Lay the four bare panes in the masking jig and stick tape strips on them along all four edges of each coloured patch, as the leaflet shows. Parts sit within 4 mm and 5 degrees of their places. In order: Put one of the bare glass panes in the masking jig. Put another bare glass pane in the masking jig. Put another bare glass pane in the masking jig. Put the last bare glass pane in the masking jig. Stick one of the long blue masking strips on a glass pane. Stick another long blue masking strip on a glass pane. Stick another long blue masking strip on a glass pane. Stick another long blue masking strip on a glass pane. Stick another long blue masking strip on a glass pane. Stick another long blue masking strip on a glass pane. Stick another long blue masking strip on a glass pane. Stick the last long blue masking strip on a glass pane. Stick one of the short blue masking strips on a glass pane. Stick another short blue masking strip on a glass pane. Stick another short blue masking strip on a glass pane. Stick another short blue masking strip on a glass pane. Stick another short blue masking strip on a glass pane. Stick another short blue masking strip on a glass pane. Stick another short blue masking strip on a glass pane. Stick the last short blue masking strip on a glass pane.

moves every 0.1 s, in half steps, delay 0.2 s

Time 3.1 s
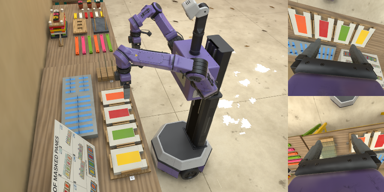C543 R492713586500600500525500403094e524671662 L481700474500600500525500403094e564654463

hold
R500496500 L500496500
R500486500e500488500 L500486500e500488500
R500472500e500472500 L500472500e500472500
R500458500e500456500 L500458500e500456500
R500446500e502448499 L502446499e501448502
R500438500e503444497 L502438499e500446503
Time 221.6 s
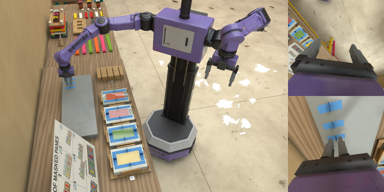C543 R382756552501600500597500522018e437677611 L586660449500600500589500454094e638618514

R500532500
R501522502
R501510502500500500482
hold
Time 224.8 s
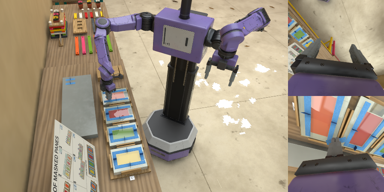C543 R457752513499600501561501421000e441670591 L586660449500600500589500454094e638618514

R602500447499544498500e538490427
R597500451500542500500e541494430
R588504456500538500500
R569518464500530500500
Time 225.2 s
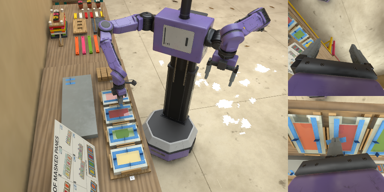C543 R473752505500600500541500409000e446669581 L586660449500600500589500454094e638618514

R548536476499520498500
R524546488499512498500
R509546495
R500530500e502522499
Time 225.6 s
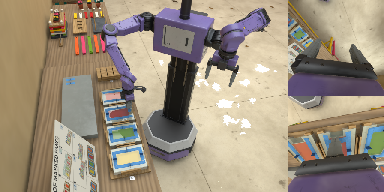C543 R485756499500600501523501403000e454670570 L586660449500600500589500454094e638618514

R500514500e500514500
hold
hold
hold
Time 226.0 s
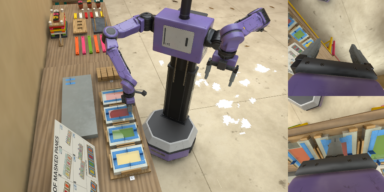C543 R485760498500600500523500403000e454673569 L586660449500600500589500454094e638618514

R501502502
hold
R501504502
R501504502
hold
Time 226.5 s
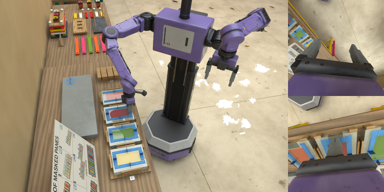C543 R486761498500600500523500403000e454673569 L586660449500600500589500454094e638618514

R500502500498498501513
R500502500
R500504500
R500504500
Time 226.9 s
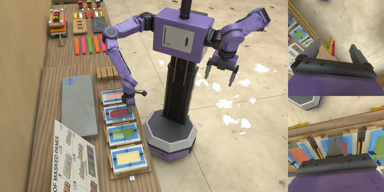C543 R486761499500600500523500403000e454673569 L586660449500600500589500454094e638618514

R500506500
hold
hold
R500504500
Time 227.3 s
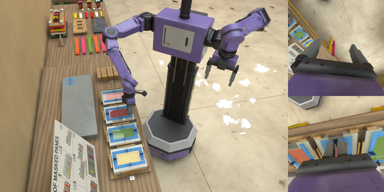C543 R486762499500600500524500403014e454673569 L586660450500600500589500454094e638618514

hold
hold
R500500500
R500498500500500500487
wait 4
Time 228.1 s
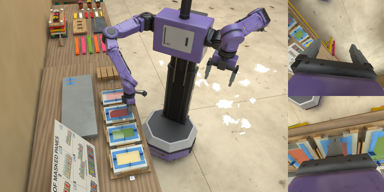C543 R486762499500600500524500403000e454673569 L586660449500600500589500454094e638618514

R500496500
R500494500
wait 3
R500502500
R500504500
hold
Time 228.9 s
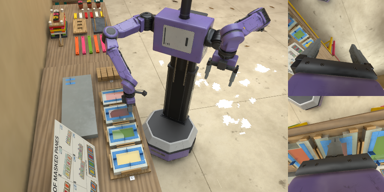C543 R486761499500600500524500403000e454673569 L586660449500600500589500454094e638618514

R500502500500500500518
hold
hold
hold
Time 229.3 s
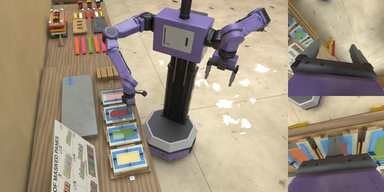C543 R486762499500600500524500403019e454673569 L586660449500600500589500454094e638618514

R500498500
R500480500
R498462501
R488450507500496500500e486478517
R473454517501490502500e477484529
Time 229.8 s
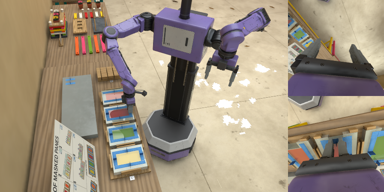C543 R486759498500600500524500403018e454671569 L586660449500600500589500454094e638618514

R449470532500478500500
R426486545500470500500
R409500557500462500500
R400502561501458502500e457508577
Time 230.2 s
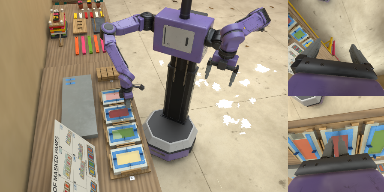C543 R478753503500600499534499406018e449669577 L586660449500600500589500454094e638618514

R396504565503456500500e459514586
R394504566503456500500
R396504565502456499500
R394504564500454500500
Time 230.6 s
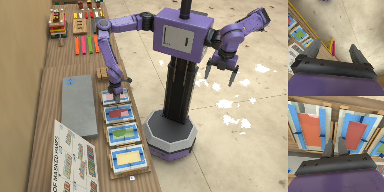C543 R460753514500600500557500418018e441671591 L586660449500600500589500454094e638618514

R394504564500454500500e484510578
R394504564501456502500e486510574
R394504566501456502500e491510564
R396502565501456502500e494508562
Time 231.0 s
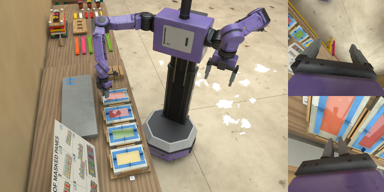C543 R442754525500600500578499437018e438672605 L586660449500600500589500454094e638618514

R396502565500456500500
R394504564500456500500
R394502564500454500500
R394502564500454500500
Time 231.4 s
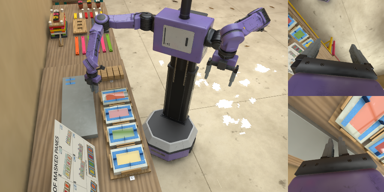C543 R423754537500600500592500460018e437673616 L586660449500600500589500454094e638618514

R396502565501454502500
R396504565500456503500
R396504565500456503500
R396504565500456500500e501512504
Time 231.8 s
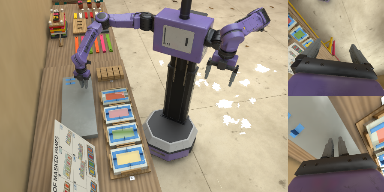C543 R404755548500600500599500487018e437673621 L586660449500600500589500454094e638618514

R400502561500456500500e499512496
R408502555500460500500e502516493
R426502543500468503500e501510492
R449500532500478503500
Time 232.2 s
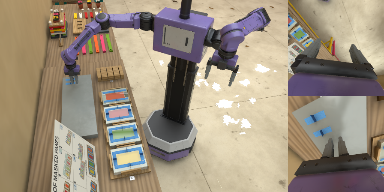C543 R386756559501600500599499513018e437675621 L586660450500600500589500454094e638618514

R473498517501488502500
R488498507
hold
hold
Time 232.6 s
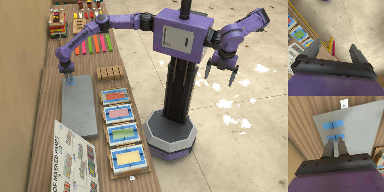C543 R379756564500600500597500523018e437676620 L586660449500600500589500454094e638618514

hold
R502514499
R500526500
R500536500
R500532500498500501500
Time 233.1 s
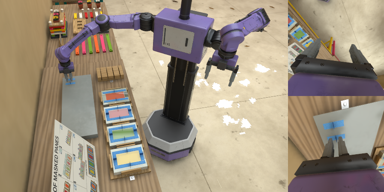C543 R379757563500600500597500523018e437677619 L586660449500600500589500454094e638618514

R500522500
R500510500498500501482
hold
hold
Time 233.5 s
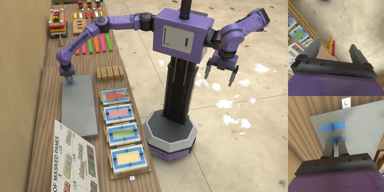C543 R379762563500600500597500523018e437678618 L586660449500600500589500454094e638618514

hold
R500498500
R500496500499500508500
R500492500497500513500
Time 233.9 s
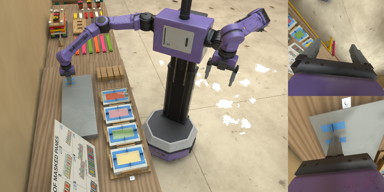C543 R379762563500600500597500523000e437678618 L586660449500600500589500454094e638618514

R500476500
R503458500500502500500
R507450496502506493500
R517450489502512490500
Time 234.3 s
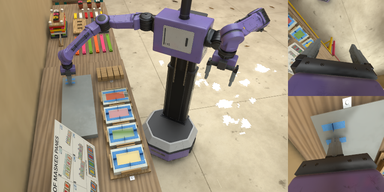C543 R379760563494600498597506523000e437677621 L586660450500600500589500454094e638618514

R532466482501522492500
R545482476501532494500
R557496471500540497500
R561498468500542500500
